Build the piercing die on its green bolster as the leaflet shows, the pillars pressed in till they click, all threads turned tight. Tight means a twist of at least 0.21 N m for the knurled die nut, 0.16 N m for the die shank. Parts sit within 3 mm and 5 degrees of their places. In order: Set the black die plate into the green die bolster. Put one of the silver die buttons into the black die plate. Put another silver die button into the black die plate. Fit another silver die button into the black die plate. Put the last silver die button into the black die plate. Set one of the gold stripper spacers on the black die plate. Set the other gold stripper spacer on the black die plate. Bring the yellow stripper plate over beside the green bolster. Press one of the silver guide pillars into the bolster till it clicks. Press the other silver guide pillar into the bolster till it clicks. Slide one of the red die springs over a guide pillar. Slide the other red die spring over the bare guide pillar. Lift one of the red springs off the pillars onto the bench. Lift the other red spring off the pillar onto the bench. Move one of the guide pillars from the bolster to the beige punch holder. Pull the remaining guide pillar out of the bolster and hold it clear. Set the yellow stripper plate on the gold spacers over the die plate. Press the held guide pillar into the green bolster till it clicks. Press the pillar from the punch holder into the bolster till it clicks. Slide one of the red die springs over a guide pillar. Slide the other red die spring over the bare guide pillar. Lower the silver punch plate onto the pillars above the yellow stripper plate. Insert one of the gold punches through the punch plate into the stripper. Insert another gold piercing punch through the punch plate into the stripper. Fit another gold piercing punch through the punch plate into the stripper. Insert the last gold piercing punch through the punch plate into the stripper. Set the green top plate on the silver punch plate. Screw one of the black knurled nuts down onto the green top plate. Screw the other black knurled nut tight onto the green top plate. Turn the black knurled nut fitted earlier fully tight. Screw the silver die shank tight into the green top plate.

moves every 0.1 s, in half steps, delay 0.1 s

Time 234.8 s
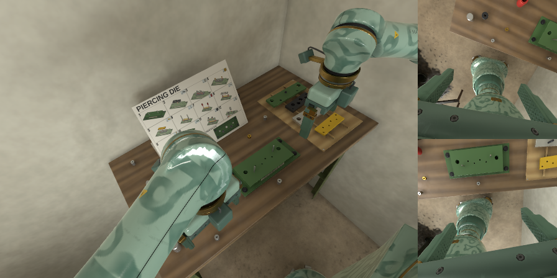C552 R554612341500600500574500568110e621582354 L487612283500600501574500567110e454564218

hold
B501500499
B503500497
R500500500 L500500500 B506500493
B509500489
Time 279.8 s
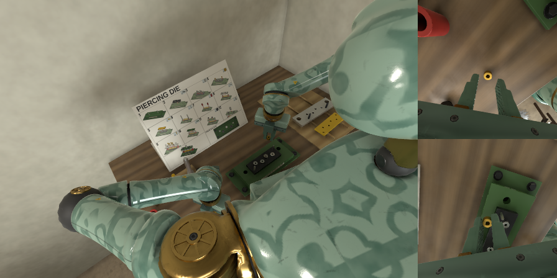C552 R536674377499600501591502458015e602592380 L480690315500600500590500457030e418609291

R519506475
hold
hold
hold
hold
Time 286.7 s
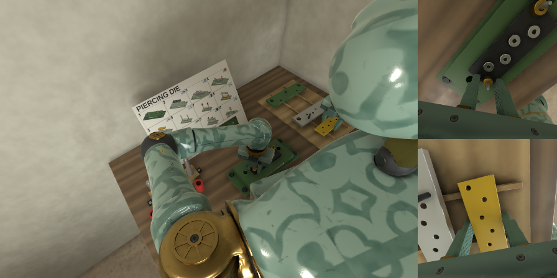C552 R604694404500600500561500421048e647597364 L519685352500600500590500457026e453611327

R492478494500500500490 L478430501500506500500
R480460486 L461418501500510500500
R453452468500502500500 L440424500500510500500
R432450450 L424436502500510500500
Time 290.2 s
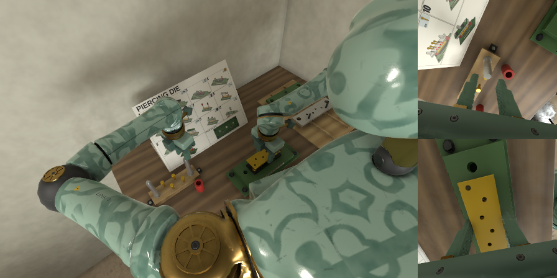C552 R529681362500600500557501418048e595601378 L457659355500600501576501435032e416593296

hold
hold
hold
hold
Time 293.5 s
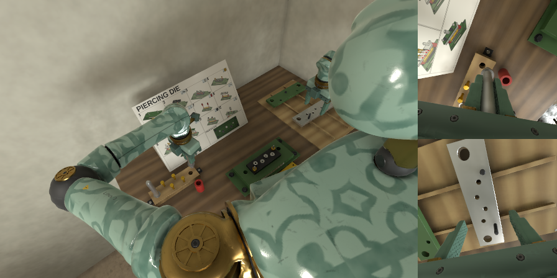C552 R591682420499600500553500415072e635595372 L463664355500600501572501431017e418597299

L610498494500512500500
L611518492500512500500
L609530492500512500500
L605536493500512498500
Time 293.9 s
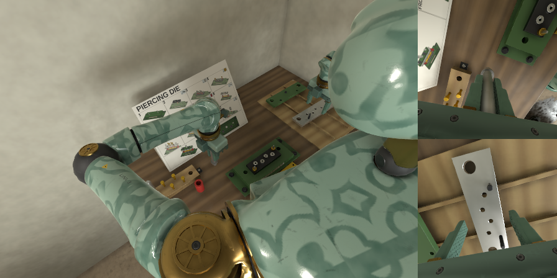C552 R594685423499600500553500415072e633597372 L486663353499600501565501424017e428597312

L599540493500512498500
L583536494502512500500
L560530494502508500500
L532516496500504498500
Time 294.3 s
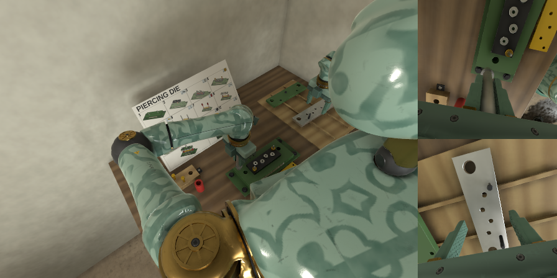C552 R594685423499600500553500415072e633597372 L507671352499600500559501419017e442603323

hold
hold
hold
L502508500
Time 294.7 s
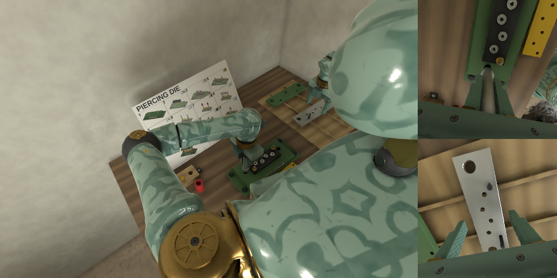C552 R594685423499600500553500415072e633597372 L511673352500600500557500418017e445605325

L502518500502500501500e503522495
L502518500e503522495
L500512500e501512496
L500510498e501506498
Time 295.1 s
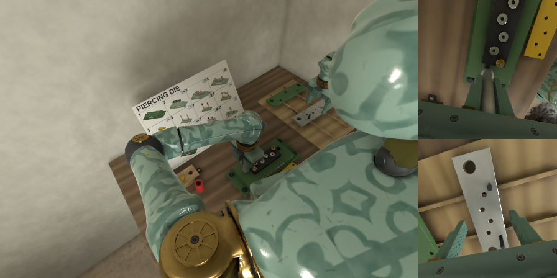C552 R594685423499600500553500415072e634597372 L511677352499600501557501418017e445609324

L500512500
L500506500
hold
hold
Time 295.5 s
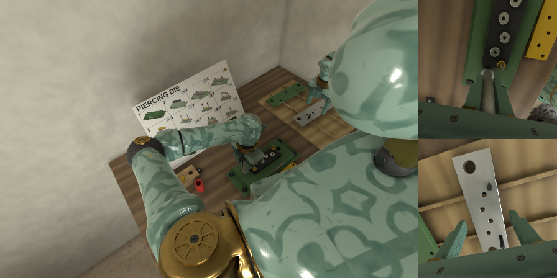C552 R594685423499600500553500415072e633597372 L511679352500600501557501418017e446610324

L500506500
L500516500
L500520500
L500518498
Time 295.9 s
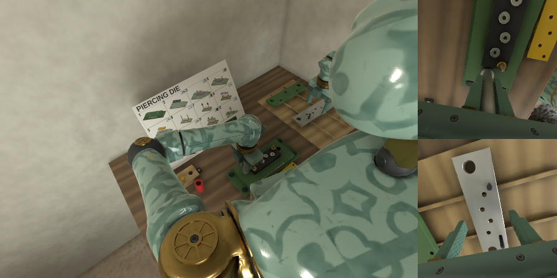C552 R594685423499600500553500415072e633597372 L511681352500600501557501418017e446611323

L500522498
L500528498
hold
hold
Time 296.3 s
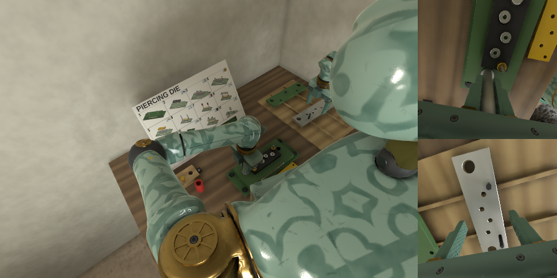C552 R594685423499600500553501415072e633597372 L511682352500600501557501418018e446612323

L500526498
R500500502
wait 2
L500514500
L500504500
L500498500502500500500
L500496500
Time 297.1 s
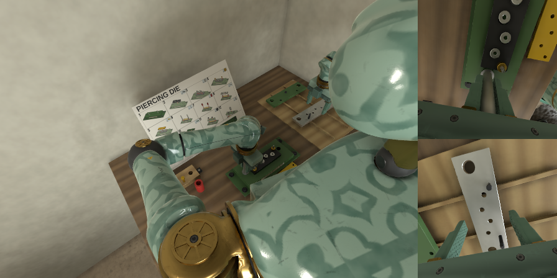C552 R594685423499600500553500415072e633597372 L511682352500600501557500418017e446612323

L500494500
hold
hold
L500496500500500500511
L500494500
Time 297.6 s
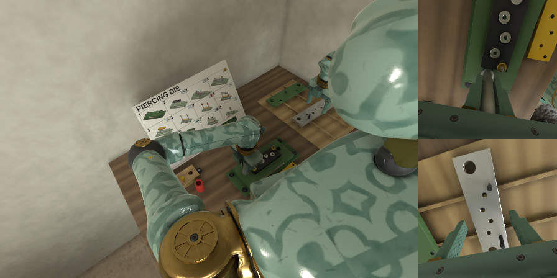C552 R594685423499600500553500415072e634597372 L511682352500600501557500418020e446612323

hold
L500496500
L500474498
L500446498
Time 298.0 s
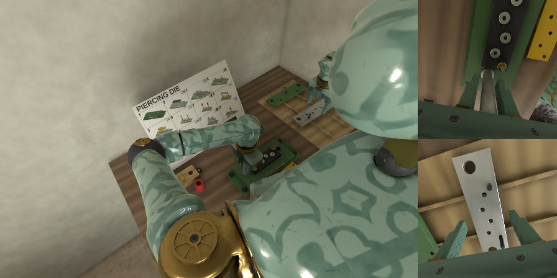C552 R594685423499600500553500415072e633597372 L511680352500600501557500418028e446611323

L500420498
L500406498
L485402496
L467406491
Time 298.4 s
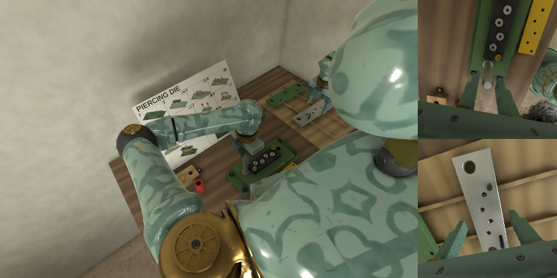C552 R594685423499600500553500415072e633597372 L511663352501600501556501417028e444600325

L441424485
L419446480e436468448
L404468478
L397484475498500500504
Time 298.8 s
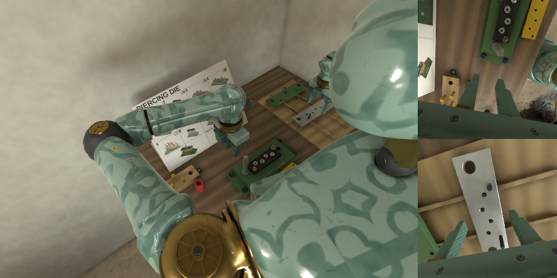C552 R594685423499600500553500415072e633597372 L497648349501600501557501418028e433588319

L395494476
L397502475
L397510475
L397516475500498502500
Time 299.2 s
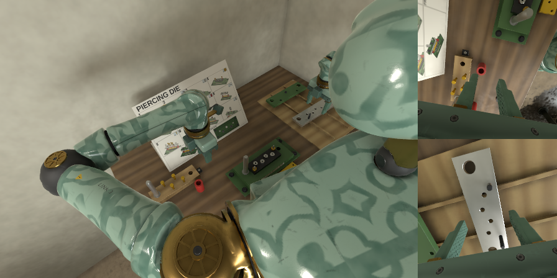C552 R594685423499600500553500415072e633597372 L475647344501600501556500417032e419588301

L398518477
L400520477
L400522477
L400524477
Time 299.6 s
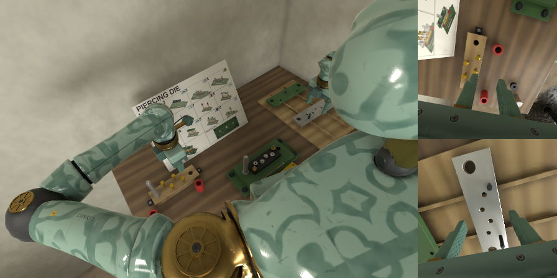C552 R594685423499600500553500415072e633597372 L455650340500600501557501418032e411590282

L400526477
L404528478
L422524482
L443518487
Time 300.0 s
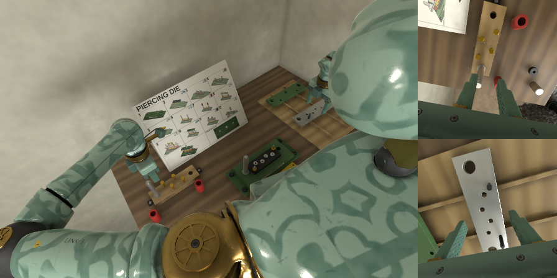C552 R594685423499600500553500415072e633597372 L432657335500600501557501418032e408591268

L469508493
L489502497
hold
hold
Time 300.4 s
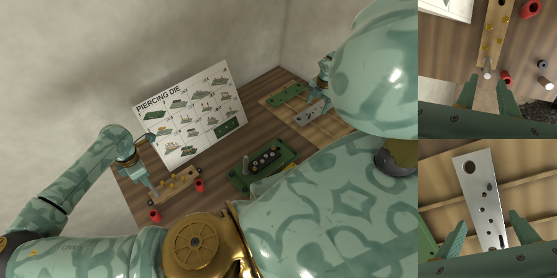C552 R594685423499600500553500415072e633597372 L426659334500600501557501418032e408592264

hold
hold
L502500500
L504500501
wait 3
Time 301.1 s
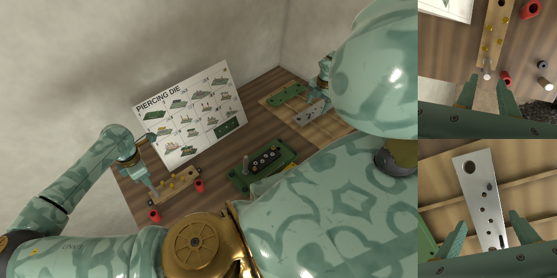C552 R594685423499600500553500415072e633597372 L427659334500600501557501418032e408592264

L498516499
L498534499498500500500
L500556498
L500570500
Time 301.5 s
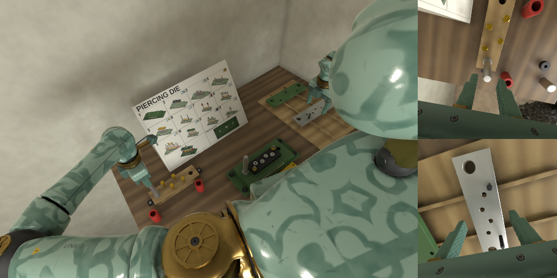C552 R594685423499600500553500415072e633597372 L426662334500600501557501418032e408593265

L500578500
L500576498
L501558498
L501534498
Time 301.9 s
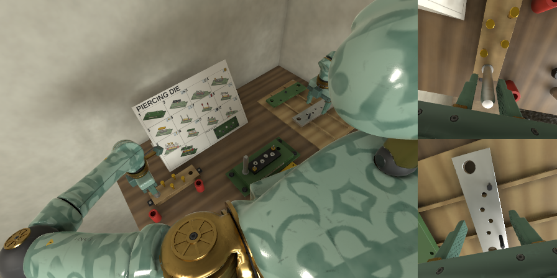C552 R594685423499600500553500415072e633597372 L426679334500600500557500418032e409599268

L500514500
L500504500500500500468
L500498500
hold
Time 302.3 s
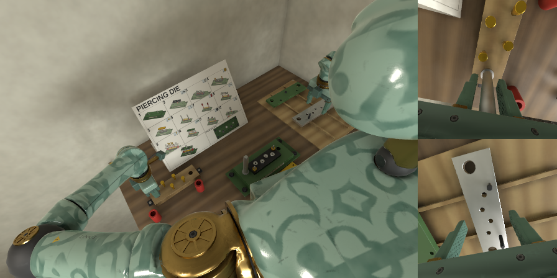C552 R594685423499600500553500415072e633597372 L426683334500600500557500418032e410601269

hold
L500492500
L500474498
L502452500
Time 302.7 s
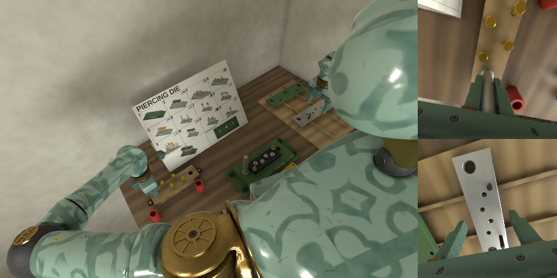C552 R594685423499600500553500415072e633597372 L426682334500600500557500418017e410601269

L514426505
L529410509
L549414517
L567426523
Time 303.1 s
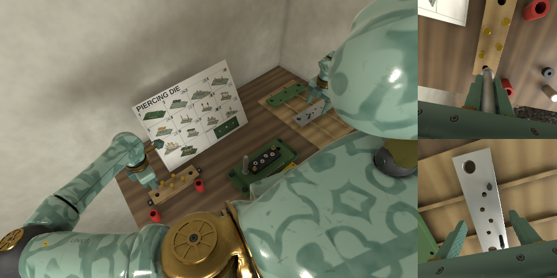C552 R594685423499600500553500415072e633597372 L430667335499600501557501418017e409596267

L581438528e504482552
L588448532e507482562
L592456533
L594464533
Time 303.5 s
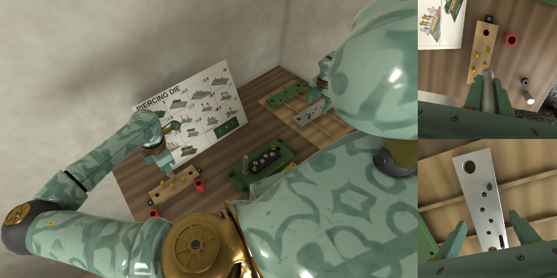C552 R594685423499600500553500415072e633597372 L447654341499600500557501418017e410592277

L595468535
L597474534
L597478534
L597482534
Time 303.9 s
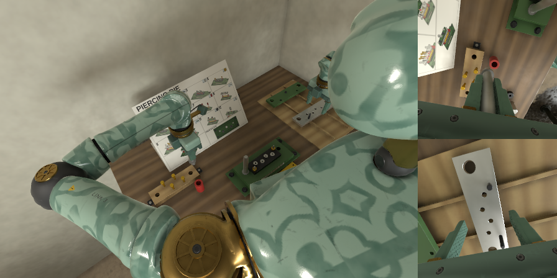C552 R594685423499600500553500415072e633597372 L468648349499600500557500418017e416590295

L599484534
L599488534
L599492534
L599496534
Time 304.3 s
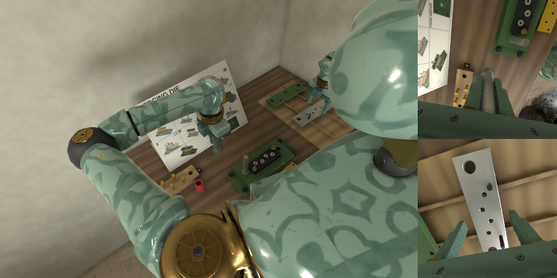C552 R594685423499600500553500415072e633597372 L489646356499600500557500418017e428587314

L599502534
L597506534
L597510536
L597516536
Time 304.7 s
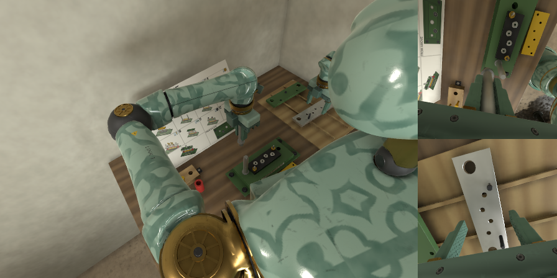C552 R594685423499600500553500415072e634597372 L510647363499600499557500418017e445586328

L595524535
L592530531e590534530
L588540532
L581550530
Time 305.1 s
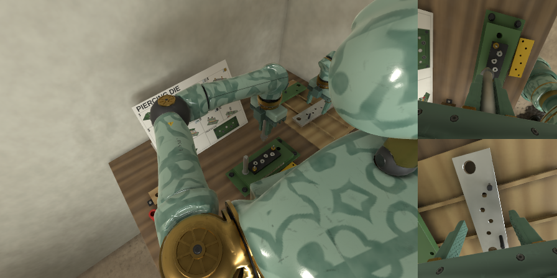C552 R594685423499600500553500415072e633597372 L531653370499600499557500418017e465590337

L572566526
L557576521
L534572512
L514558505
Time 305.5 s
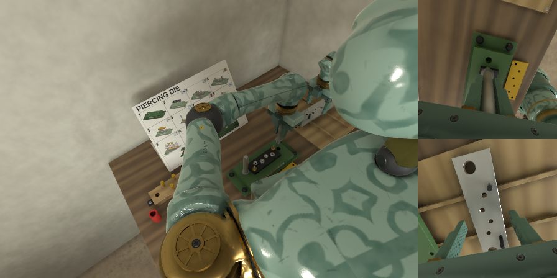C552 R594685423499600500553500415072e633597372 L544665375499600499557500418017e483600338

L502534501
L498512500502500500500
hold
hold
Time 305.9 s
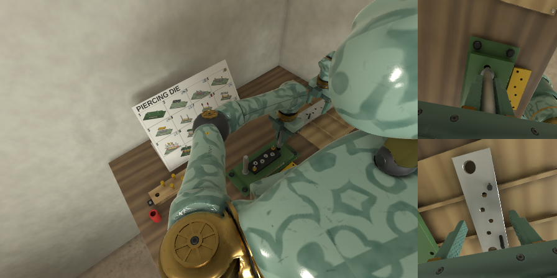C552 R594685423499600500553500415072e633597372 L546674376500600500557500418017e487606337

hold
hold
L498498499
hold
L498498499
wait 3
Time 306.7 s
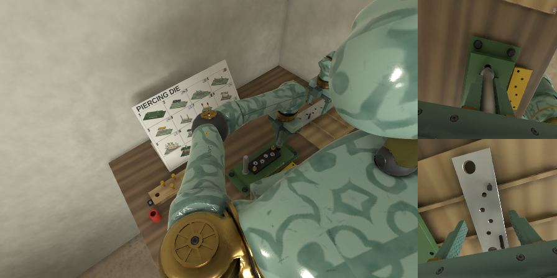C552 R594685423499600500553500415072e633597372 L546674376500600500557500418017e486606337

L502508500
L502516500
L501516498
L501512498
